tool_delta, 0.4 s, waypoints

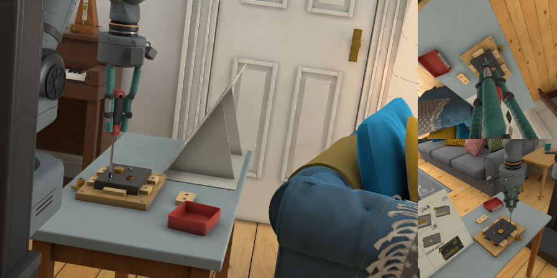R -164 360 1480, 0 100 -1, -100 0 -6, 28. Camera 529, 3 24 97, 99 -12 0

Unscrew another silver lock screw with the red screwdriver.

R499500506500500463472
